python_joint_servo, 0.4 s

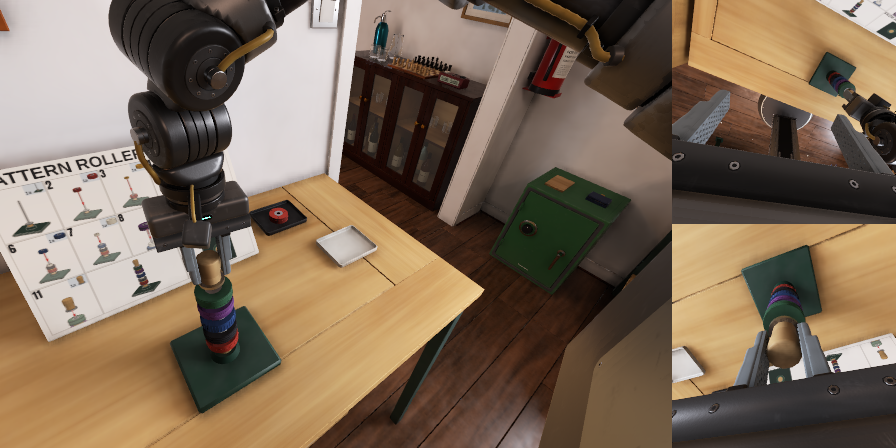R joints 109 4 -124 95 -56 16 -162, 517 -65 232, 0 0 -100, 29 96 0, 30. L joints 136 8 -128 76 -74 51 150, 571 158 513, 0 0 -100, 0 -100 0, 110. Torso joints 843. Camera 205 89 582, 45 -64 -62, -76 -64 11
right.servo_j([1.896, 0.063, -2.165, 1.667, -0.972, 0.276, -2.831])
right.gripper.move(0.030)
left.servo_j([2.374, 0.133, -2.241, 1.330, -1.287, 0.892, 2.620])
left.gripper.move(0.110)
torso.move(0.843)

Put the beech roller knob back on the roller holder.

right.servo_j([1.880, 0.059, -2.172, 1.659, -0.966, 0.264, -2.834])
right.gripper.move(0.000)
